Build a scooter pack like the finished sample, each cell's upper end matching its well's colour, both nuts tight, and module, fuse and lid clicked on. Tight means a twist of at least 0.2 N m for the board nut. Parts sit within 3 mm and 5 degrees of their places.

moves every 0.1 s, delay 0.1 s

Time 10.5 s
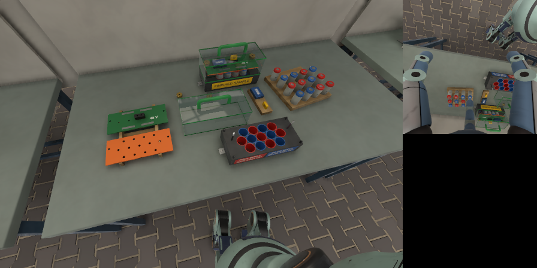C560 R642563289500600500401500511142t500418647i571541647m429541647e566509247

hold
B501499501
B503495505
B506489510
B509483515
B511479519
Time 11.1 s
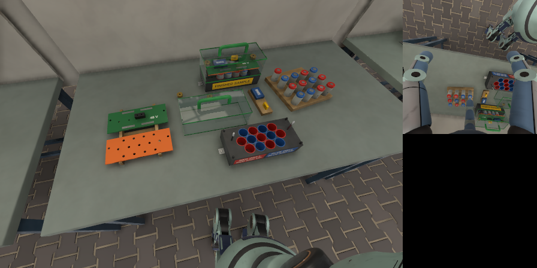C560 R642563289500600500401500511142t500418647i571541647m429541647e567508247

B513475523
B516472527
B518469530
B519466532
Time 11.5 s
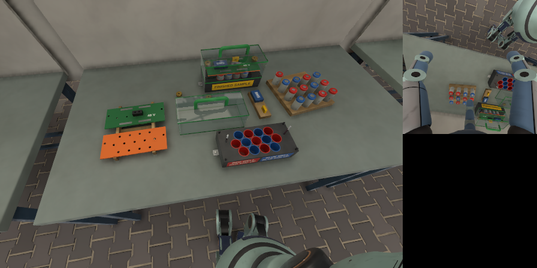C560 R642563289500600500401500511142t500418647i571541647m429541647e567508247

B520465533
B520464534
B520464534
B519466532
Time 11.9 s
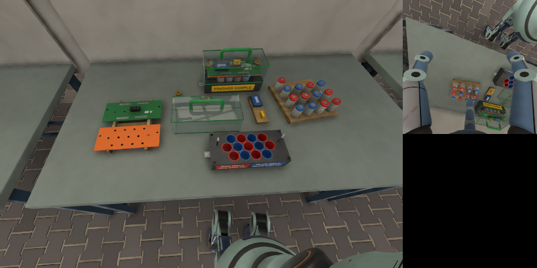C560 R642563289500600500401500511142t500418647i571541647m429541647e566509247

B519468530
B517470528
B515472526
B513476523
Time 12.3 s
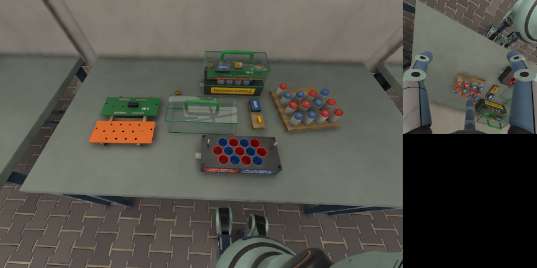C560 R642563289500600500401500511142t500418647i571541647m429541647e566509246

B511481518
B508486513
B505491508
hold
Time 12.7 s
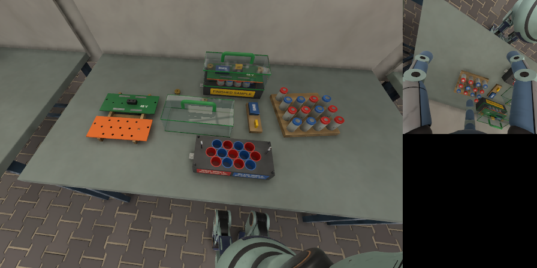C560 R642564289500600500401500511142t500418647i571541647m429541647e566509246

hold
hold
hold
hold
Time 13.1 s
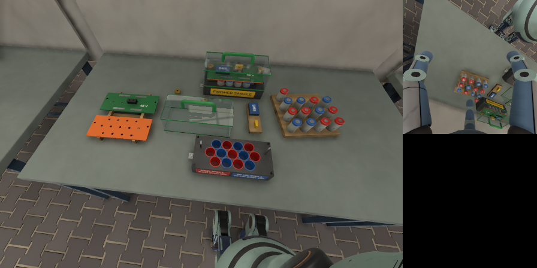C560 R642563289500600500401500511142t500418647i571541647m429541647e567509247

hold
hold
R494506506500510500500t500504500i496498500m504498500
R488513512500521500500t500512500i490494500m510494500
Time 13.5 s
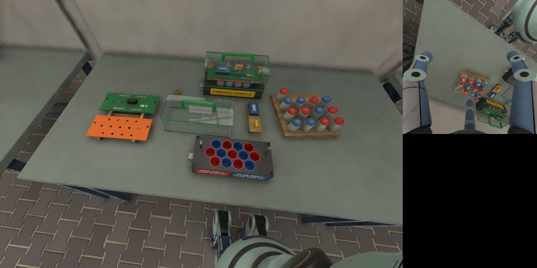C560 R642563289500600500401500511142t500418647i571541647m429541647e566509247

R482518517500530500500t500512500i490494500m510494500
R478521521500537500500t500509499i491495499m509495499
R476523523500540500500t500506500i491495500m509495500
R476524523500540500500t500505500i490495500m510495500
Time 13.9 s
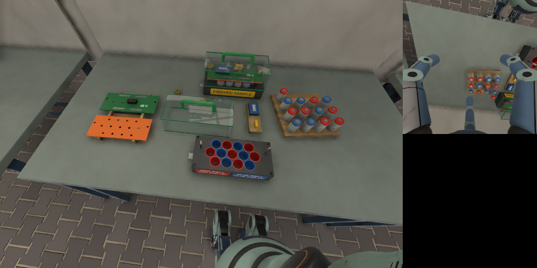C560 R634571296500600500414500551121t500431647i559534647m441534647e563508246

R476524523500540500500t500506500i490494500m510494500
R476524523501541500500t500507500i490494500m510494500
R476524523501541500500t500508500i490494500m510494500
R476523523501541500500t500508500i490494500m510494500
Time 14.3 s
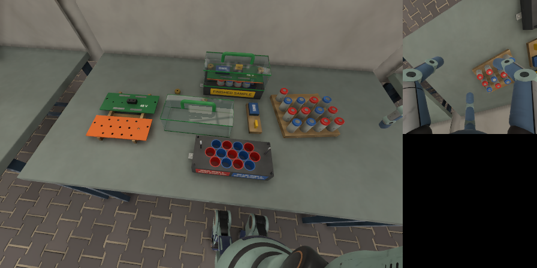C560 R624581306501600500458500591097t500439647i547527647m453527647e561508247

R476523523500540500500t500508500i490494500m510494500
R476523522500540500500t500508500i490494500m510494500
R476524523501541500500t500508500i489494500m511494500
R477524523501541500500t500511500i495497500m505497500
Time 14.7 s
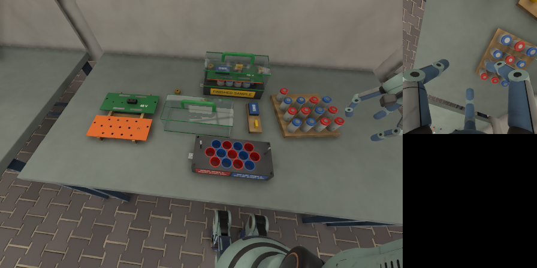C560 R613592316501600499518501598072t500449647i535520647m465520647e562509249

R477523523501540500500t500512500i495497500m505497500
R477523523501540500500t500512500i497498500m503498500
R476524522501541501500t500503499i494497498m506497498
R476525522501541500500t500514495i479488491m521488491
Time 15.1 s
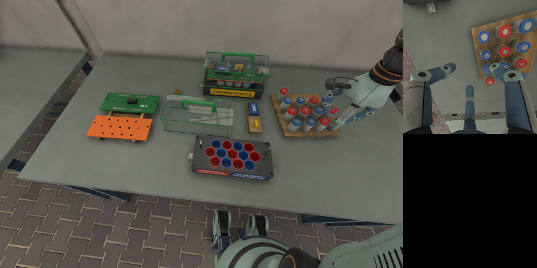C560 R603602326501600499571500570052t500463647i528516647m472516647e563511255

R477525522501540500500t500506499i494496498m506497498
R479525520501538500500t500516495i485491493m515491493
R485523515501527500500t500497503i511506505m489506505
R491518509501514500500
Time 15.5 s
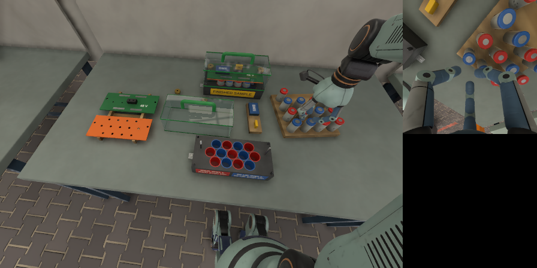C560 R593613335500600499598500518024t500475644i515508642m485509642e564514263

R495511504501506500500
hold
Rt500499500
Ri501501500m499501500
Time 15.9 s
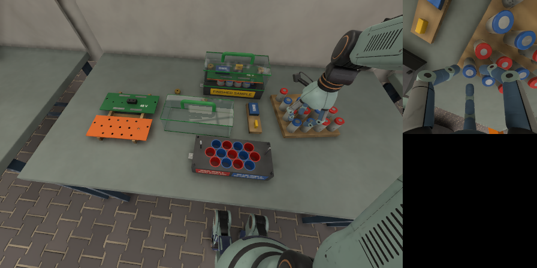C560 R590619338501600500600499505043t500470647i525514647m475515647e564515266

R501501500t500506500i495497500m505497500
R501507498t500506500
R500513497t500506500i495497500m505497500
R500514498t500506500i495497500m505497500
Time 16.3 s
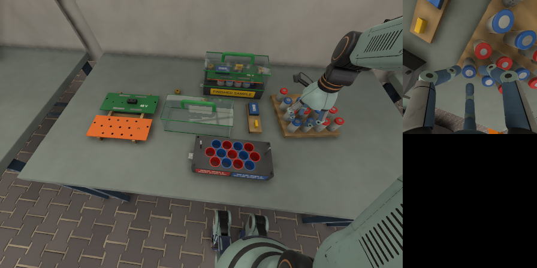C560 R590620338500600500600500505036t500474647i523513647m477513647e564515266

R500512499t500506500i495497500m505497500
R500507500t500506500i495497500m505497500
R500503500t500504498i494497497m505497497
Rt500509495i487492493m512493493
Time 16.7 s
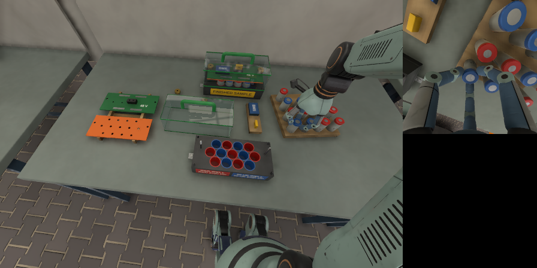C560 R590624337500600500600500505028t500479648i520511648m481511648e565516267

Rt500515493i480488489m519489489
Rt500515492i480488488m520489489
Rt500515493
Rt500510496i486491493m514493494
R500498500
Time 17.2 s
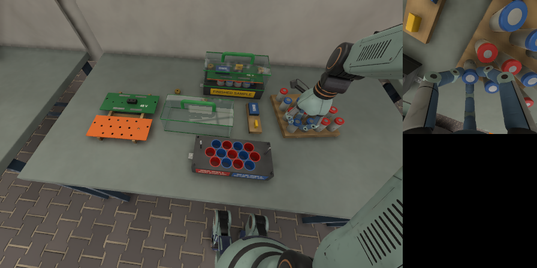C560 R590625337500600500600500505026t500480646i518511647m482510646e565516268

R500490500
R499479500
R492468499500501500500
R481463498
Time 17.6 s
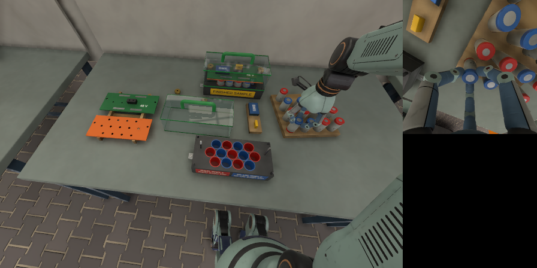C560 R590620337500600500600500505026t500479647i519511647m482510647e564515265

R464472497500502500500t500512495i484490492m516492492
R449485494500504501500t500514494i482489490m517491491
R443494488500504501500t500515493i480488489m519489489
R444497482500503500500
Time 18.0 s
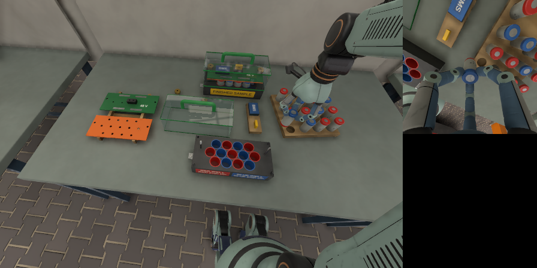C560 R575609335500600500600500501026t500479646i519511647m482510647e559511257

R448497472500503500500m519490490
R454497463499504501500
R462497456500504501500
R470498451500504501500
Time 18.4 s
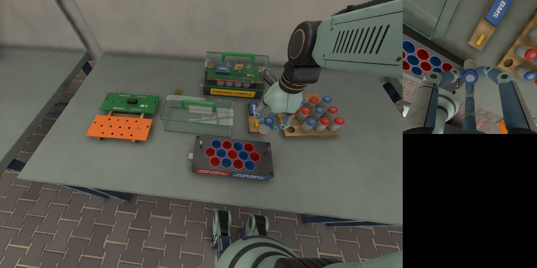C560 R553607324501600500600499496026t500479646i519511647m482510646e555507245

R478499451499503501500
R483500455499503501500
R488504466
R493507478
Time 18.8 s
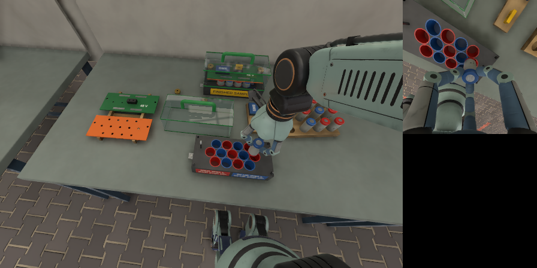C560 R542607303501600501600500491026t500479646i519511647m482510646e558505227

R497505490
hold
R500500499
hold
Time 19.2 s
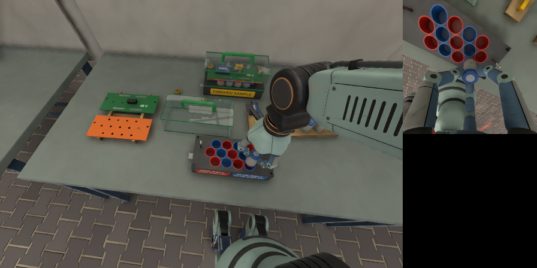C560 R541609297500600500600500490026t500479646i519511647m482510646e559505223

R500500500500501500500
hold
R500501500
R500503499
R500505498
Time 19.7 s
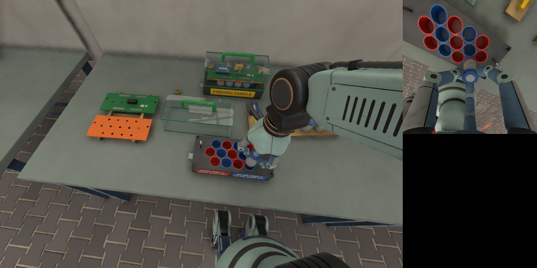C560 R541609297500600500599500490026t500479646i519511647m482510646e559505223

R500505498
R500505498
R500505498
R500505498
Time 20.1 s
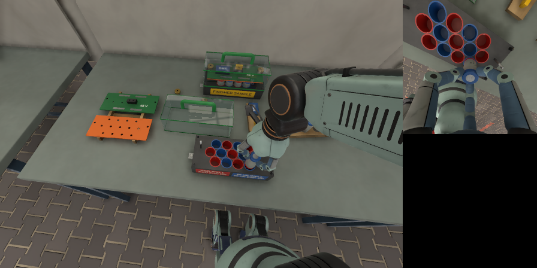C560 R541612296500600500599500489026t500479646i519511647m482510646e559505224

R500505499
R500505500
R501505500
R501505500
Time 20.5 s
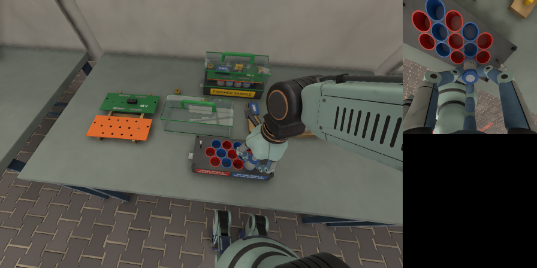C560 R541614296500600500599500490026t500479646i519511647m482510646e559505225

R500505500
R500505500
R500505500
R500505500
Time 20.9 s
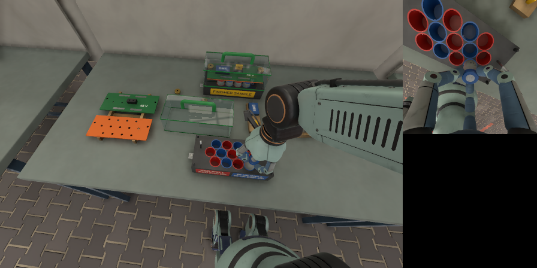C560 R541617296500600500599500490026t500479646i519511647m482510646e559505226

R500505500
R500505500
R500505500
R500506500
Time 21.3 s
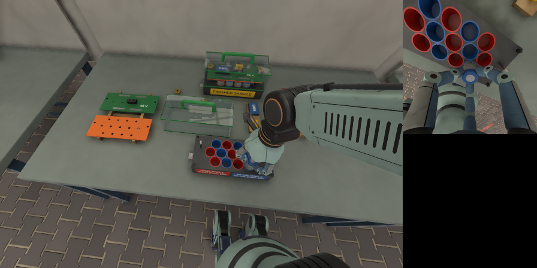C560 R541619296500600500599500490026t500479646i519511647m482510646e558505228

R500506500
R500505499
R500504499
hold
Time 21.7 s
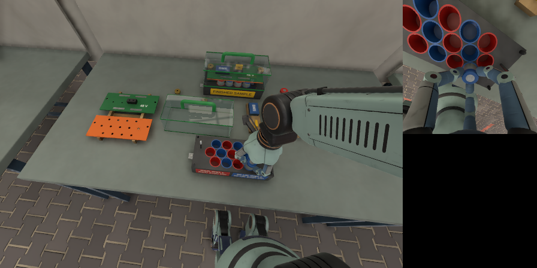C560 R541622296500600500599500489026t500479646i519511647m482510646e558505230

R500500500
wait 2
Rt500508497i490493495m510495496
Rt500501500i499500500m501500500
R500499500t500498500i502501500m498501500
R500498500t500496500i503502500m497502500
R500489500t500491499i507504499m492504499
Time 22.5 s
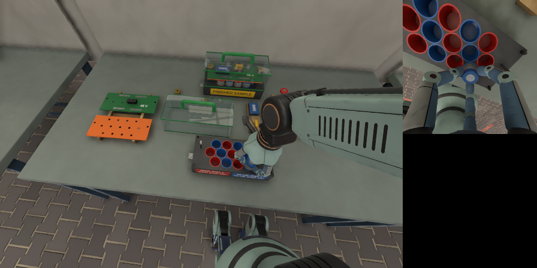C560 R541622296500600500599500489030t500477647i521512647m480512647e558505230

R502480502t500492500m493504500
R512478513500499500500t500495500i504502500
R523481526500498500500m498501500
R532489537499497500500
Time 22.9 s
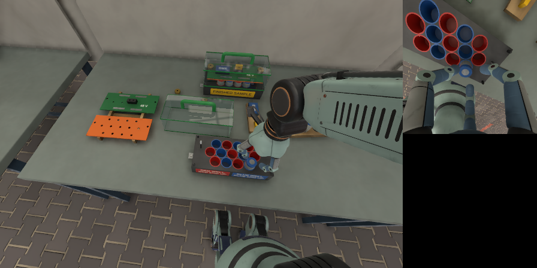C560 R544614300500600500600500491045t500469646i527515647m474515647e558505227

R538497543499496500500
R541501545500496499500
R542501545501497499500
R541500546501497499500
